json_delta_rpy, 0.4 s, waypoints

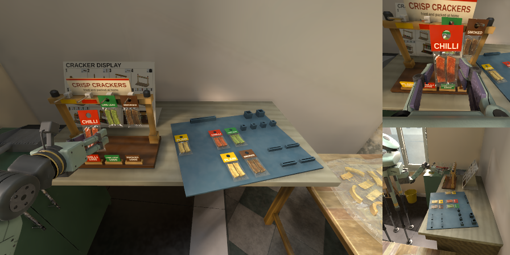R 698 122 177, 89 -33 -32, -33 -94 4, 57. Base. Head -20 36. Camera 238 -30 491, 76 -28 -59, -34 -94 0

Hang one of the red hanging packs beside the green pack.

{"arm": {"position": {"x": 65.0, "y": 39.5, "z": 7.1}, "rotation": {"roll": -3.8, "pitch": -17.1, "yaw": 0.0}, "grip": 0.46}, "base": {"forward": 0.3, "left": 0.1, "turn_left": 0.0}, "head": {"pan": -0.1, "tilt": 0.0}}
